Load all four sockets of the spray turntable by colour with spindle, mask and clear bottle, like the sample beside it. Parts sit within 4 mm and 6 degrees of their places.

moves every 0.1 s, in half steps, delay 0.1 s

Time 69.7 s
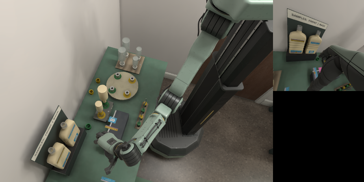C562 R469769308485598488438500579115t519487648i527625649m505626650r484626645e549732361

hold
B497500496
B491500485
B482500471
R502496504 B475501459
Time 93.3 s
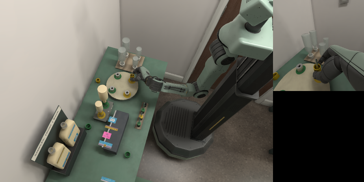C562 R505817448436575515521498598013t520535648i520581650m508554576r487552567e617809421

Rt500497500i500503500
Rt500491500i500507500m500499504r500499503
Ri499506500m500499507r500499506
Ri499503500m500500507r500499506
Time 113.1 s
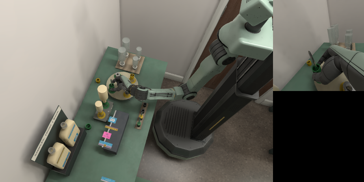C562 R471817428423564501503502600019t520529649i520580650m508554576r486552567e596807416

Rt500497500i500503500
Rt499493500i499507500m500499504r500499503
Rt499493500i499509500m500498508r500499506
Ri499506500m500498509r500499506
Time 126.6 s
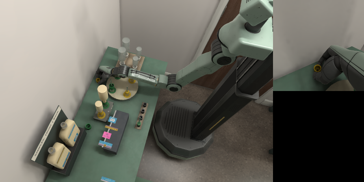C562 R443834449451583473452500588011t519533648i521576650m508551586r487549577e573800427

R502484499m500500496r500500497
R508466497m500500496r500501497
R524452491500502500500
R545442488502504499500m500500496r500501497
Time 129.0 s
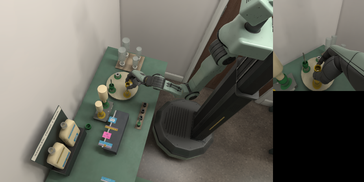C562 R496797421446583488477500597012t520534648i521576649m508554575r486552568e600808416

R497516497
R500520500
R500530500
R500536500
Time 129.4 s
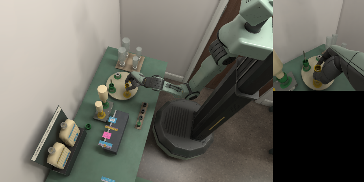C562 R496801420447584488477500597012t520534648i521576649m508554575r486552568e602808417

R500542500
R501548502
R501542502
R500536500
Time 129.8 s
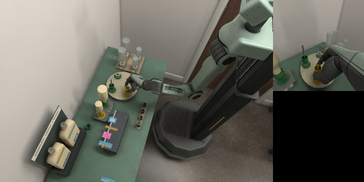C562 R496810420447584487477500597012t520534648i521576649m508554575r486552568e607809418

R500526500
R502518499
R500508500
hold
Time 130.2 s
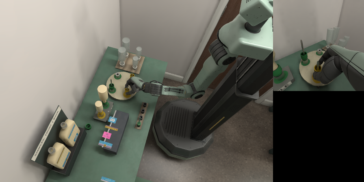C562 R496816420446584487477500597012t520534648i521576649m508554575r486552568e611809419

hold
Rt500507499i501493499
R500502500t499500500i500500501
Rt500499500i500501500
hold
Rt500499500i500500499
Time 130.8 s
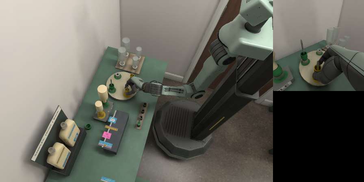C562 R496816420447584487477500597014t520532648i521577650m508554575r486552568e611809419

Ri500501500
Rt500495500i499505500m500500501r500500501
Rt500492500i499509500m500499506r500498505
Rt500494500m500498509r500497508
Rt500498500m500498509r500497508
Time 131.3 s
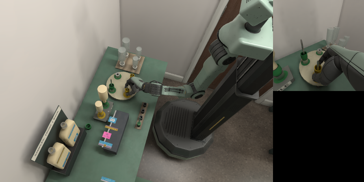C562 R496817420447584487477500597023t520526648i520584650m509553579r486550571e611809419

R502498499m499500507r500499506
R513490501t500497500i500504500m499501505r500500504
R524478506t500493500i500507500m500500503
R528468511499502503500t500490500i500510500m500501502
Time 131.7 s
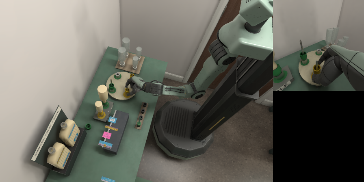C562 R498815420447584487477500597027t520524648i520589650m508552588r486549579e611809419

R526464518499504503500t500488500i500511500
R517454530502510506500t500488500i500511500
R509442541503518509500i500508500
R505438554502526512500
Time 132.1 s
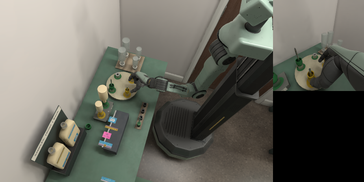C562 R502805426443582491483499599048t520510648i520602650m508553589r486549579e613809420

R502444563503530514500
R500460568504530516500
R499478571504532516500
R498488569504532516500
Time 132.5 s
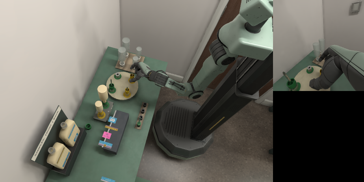C562 R502794441434575506505497600052t520507648i520605650m508553589r486549579e608809419

R498492569504532516500
R498494569504532516500
R496496570503532514500
R494496570503532514500
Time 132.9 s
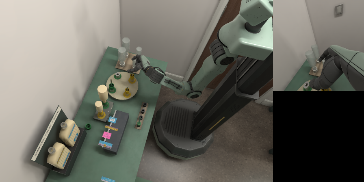C562 R502792457429566524529497596052t520507648i520605650m508553589r486549579e606809420

R490496572503530514500
R486498567502526512500
R485498557503520508500
R483502540502512506500
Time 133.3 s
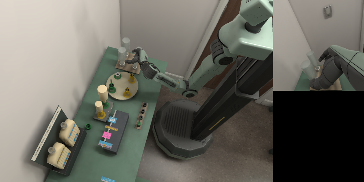C562 R499791473430559540549499587052t520507648i520605650m508553589r486549579e599808421

R483504523501506504500
R491504510
R499500503500502500500
hold
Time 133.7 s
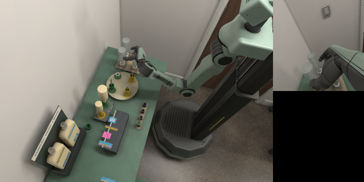C562 R497792478431558543553500585052t520507648i520605650m508553589r486549579e595807422

hold
R489506506t500504500i500497500
R479510512t500505500i500496500
R472514517t500512500i500490500m500500498r500500498
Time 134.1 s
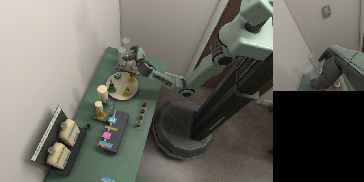C562 R495792479431558544553500585050t520509648i520604650m508553589r486549579e595807422

R470516517t500502500i500498500m500499500r500500501
R472514517t500498500i500501500m500500501
R476512515
R481510513
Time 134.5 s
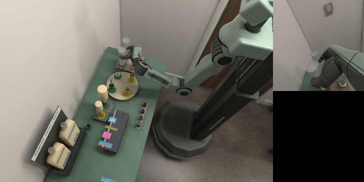C562 R489796483431558544553500585044t520513648i520600650m508552589r486549580e590806423

R485508510
hold
R498500501
hold
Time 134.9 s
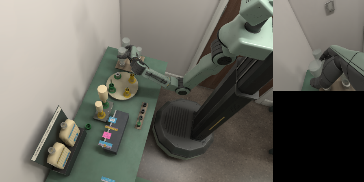C562 R486797485431558544553500585046t520511648i520601650m508553590r486549580e588806424

hold
Rt500505500i500496500
R500500500500498500500t500506500i500494500
hold
Rt500505500i500495500
Ri500495500
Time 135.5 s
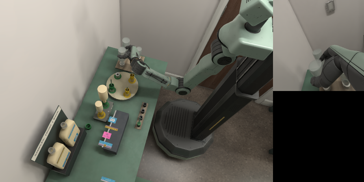C562 R486797485431558543552500585039t520516648i520596650m508553590r486549580e588806424

R500500500500498500500t500504500i500495500
Rt500503500i500496500
Rt500499500i499500500
Rt500507499i501493499m500500498r500500498
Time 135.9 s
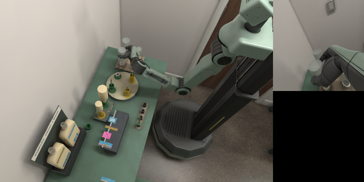C562 R486797485430558542552500586034t520519649i520592650m508553590r486549580e589806424

R500500500500498500500t501515498i502485498m500499496r500500496
Rt501520497i503480497
Rm500500496r500500496
Rt501521496i502480496m500500496r500500497
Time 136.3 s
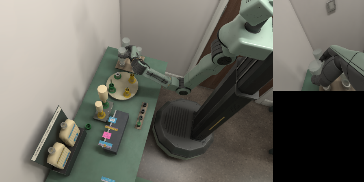C562 R486797485430558542551500586031t520521648i520589650m508552586r486549576e589806424

R500500500t501522496m500500496r500500497
R500498500m500500496r500501497
R500482500m500500496r500501497
R499462498
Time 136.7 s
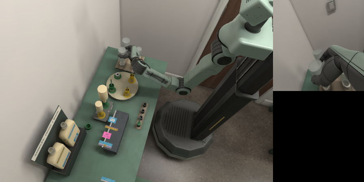C562 R486797485430558542551500586031t519521648i519589650m508552581r486549572e589806424

R497444492500498500500m500500497r500501497
R496434482500494500500
R490430461500490500500m500501498r500501497
R484430440500484500500
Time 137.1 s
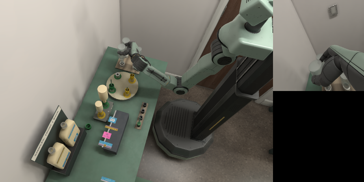C562 R485784482429558539548500588031t519521648i519589650m508552577r486551569e584804424

R480430429500480500500
R479432427500478500500
R480430429501476502500
R483430430500474500500
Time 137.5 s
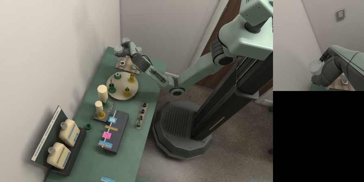C562 R481769465424558528534500594031t519521648i519589650m508553577r486551568e577802421

R480438424500474500500
R478450417500474500500
R476462411500478500500
R474472414500480500500
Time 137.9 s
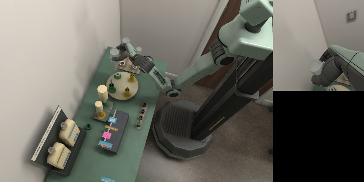C562 R476756447420558513516499599031t519521648i519589650m508553577r486551568e569798416

R479480425500484500500
R483486438498488501500
R487492454498492501500
R491496469
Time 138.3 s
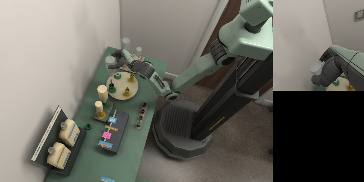C562 R471752431419558504505500600031t519521648i519589650m508553577r486551568e564795409

R497498486500498500500
hold
hold
hold
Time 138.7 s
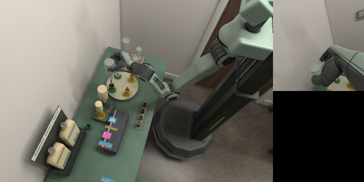C562 R470752428419558503504500600031t519521648i519589650m508553577r486551568e564794407

R500506500501500502500
R497514499
R499524498
R502536499t503522496m500501499r500501500
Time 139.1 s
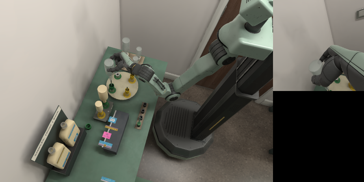C562 R470754428418558504504499600031t519521648i519589650m508553577r486551568e565795407

R503548501
R501556502
R500556500
R502552499
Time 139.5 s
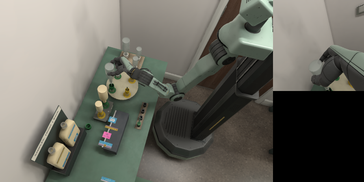C562 R470766428418558504504499600031t520521649i519589650m508554576r486552568e573799409

R502542499
R502530499
R500522500
R501520502
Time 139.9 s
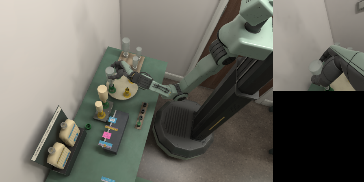C562 R470774428418558504504499600031t520521649i519589650m508554576r486552568e580802411

R501518502
R502516499
R502514499
R500510500
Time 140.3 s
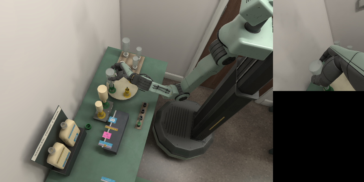C562 R470779428418558504504499600031t520521649i519589650m508554576r486552568e583803412

R500504500
R500504500500500500500
hold
hold
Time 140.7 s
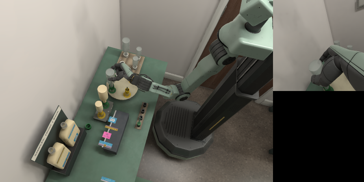C562 R470779428418557504504499600031t521521649i520589650m508554576r486552568e583804412

Rt500511499i501490499
R500502500t499500500i500499500
Rt500499500i500501500
hold
Rt500499500i500501500
Ri500501500
Rt500495500i500505500m500500501r500500501
Rt499494500i500508500m500499506r500498505
Rt499496500i500506500m500500507r500497508
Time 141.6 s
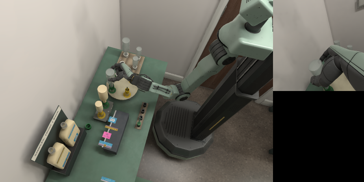C562 R470780428418557504504499600039t521516649i520594650m508554576r486552568e584804412

R500498500m500500507r500497508
R502496499m500500507r500499506
R516492498m500499506r500500504
R533486498m500499505
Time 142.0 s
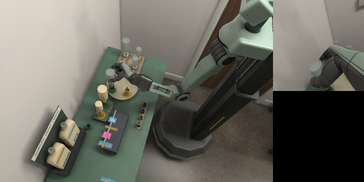C562 R471779428418557504504499600043t520513649i520598650m508553586r486549577e583804412

R545480500r500500502
R548482503
R544498516500504500500
R543516531500510500500
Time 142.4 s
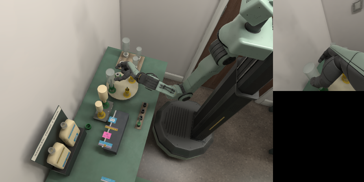C562 R481775428418557504504499600043t520513649i520598650m508553590r486549580e588805412

R550532548500518500500
R560542559500524500500
R565546566500530500500
R565548567500534500500
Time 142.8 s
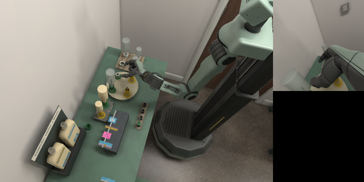C562 R493783440419557516519499598043t520513649i520598650m508553590r486549580e599808416

R561550567499534498500
R559550568499536498500
R559550568500536500500
R556548565502532499500
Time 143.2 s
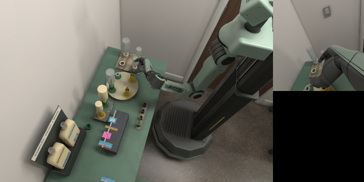C562 R507794456426557536544500590043t520514649i520598650m508553590r486549580e609809419

R549542558501526497500
R539536547499518498500
R524526536500512500500
R515518524500508500500
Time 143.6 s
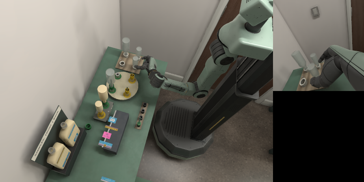C562 R518803469433557548558500581043t520514649i520598650m508553590r486549580e617809421

R507510512
hold
hold
hold
R486506509t500504500i500496500
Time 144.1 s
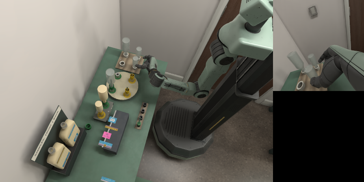C562 R519805471435557549560500580043t520514649i520598650m508553590r486549580e619809421

R473514520t500505500i500495500
R469518524i500495500
R470518522t500504500i500495500
R477516517t500504500i500495500
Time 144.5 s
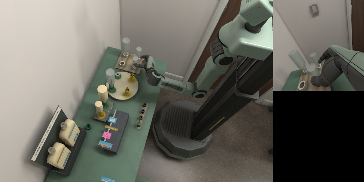C562 R514807475435557549560500580037t520518649i520594650m508553590r486549580e615809421

R483510513t500504500i500495500
R492506507t500504500i500495500
Rt500504500i500495500
Rt500504500i500495500
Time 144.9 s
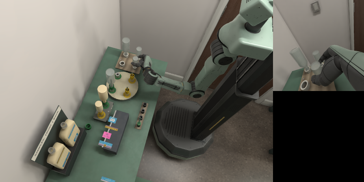C562 R510810478435558549560500580029t520522649i520588650m508553590r486549580e612809421

R500498500500498500500t500504500i500495500
Rt499504500i500495500
Rt499500500i500499500
Rt501507499i501493499m500500499r500500499
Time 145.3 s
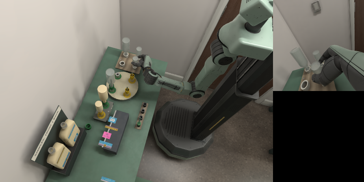C562 R510810478434557549559500580024t520526649i520584650m508553590r486549580e612809421

Rt502513497i502487497m500500496r500500496
Rt502518496i503482495
Ri502483495m500500496r500500496
R502496499t501518496i502481495m500500496r500500497
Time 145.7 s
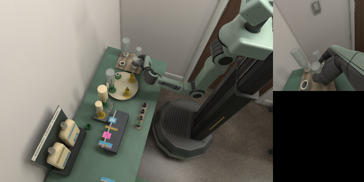C562 R510810478434558549559500580021t520527648i520583650m508553586r486549577e612809421

R502482499t502519496i502482496m500500496r500500497
R499466498m500500496r500501497
R495458493500498500500
R494458483500496500500m500500496r500501497
